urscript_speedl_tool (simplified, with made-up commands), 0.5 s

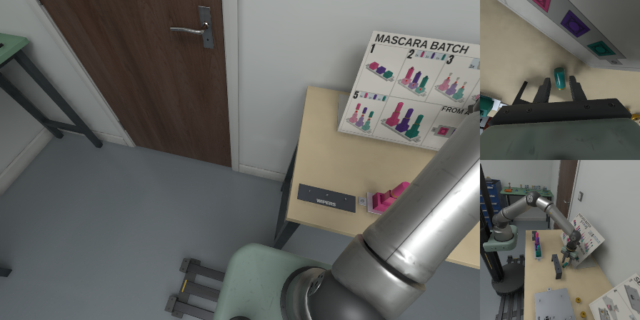R 684 576 348, 7 98 -16, 91 0 41, 37. Base. Camera 1458, 0 85 53, 100 0 0

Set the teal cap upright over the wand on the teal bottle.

speedl(in_tool([0.006, 0.002, 0.028, 0.00, 0.00, 0.00]), a=5)
rq_move(169)
set_base([0.000, 0.000, 0.000])
